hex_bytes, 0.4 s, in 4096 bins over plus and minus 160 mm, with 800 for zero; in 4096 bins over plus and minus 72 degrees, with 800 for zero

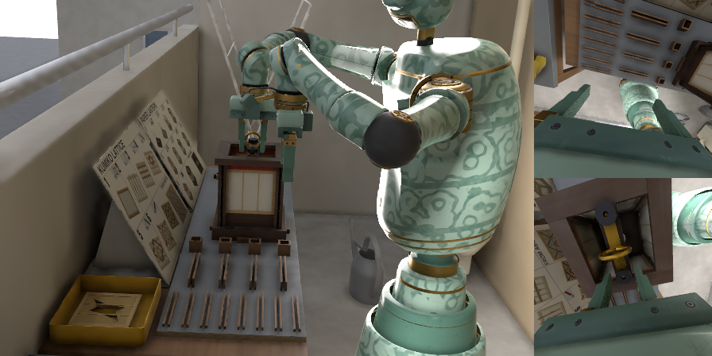R -18 410 1523, 0 100 0, 100 0 -2, 38. L 56 371 1238, 0 100 0, -1 0 100, 110. Base. Camera 1415, 1 31 95, 100 -4 0

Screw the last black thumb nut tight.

80780977D800800800A6B800800800800800800002800800800
